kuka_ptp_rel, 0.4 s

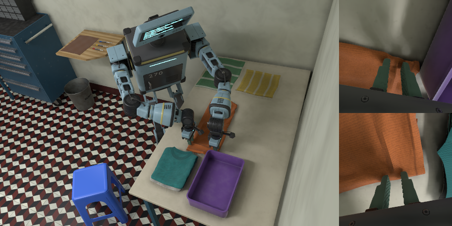R joints 108 6 -101 72 -95 76 -158, 533 9 808, 0 0 -100, 72 -69 0, 21. L joints 103 10 -90 46 -97 80 84, 645 123 808, -1 -1 -100, 73 -68 0, 21. Torso joints 413. Base. Camera 1556 -263 2118, -70 12 -70, 30 94 -13

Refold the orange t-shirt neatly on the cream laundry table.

R: PTP_REL {A1 2.57, A2 0.17, A3 1.36, A4 3.61, A5 1.22, A6 2.41, A7 2.88}
R: GRIP(28.7)
L: PTP_REL {A1 2.30, A2 4.71, A3 0.51, A4 8.97, A5 0.45, A6 2.67, A7 4.03}
L: GRIP(27.8)
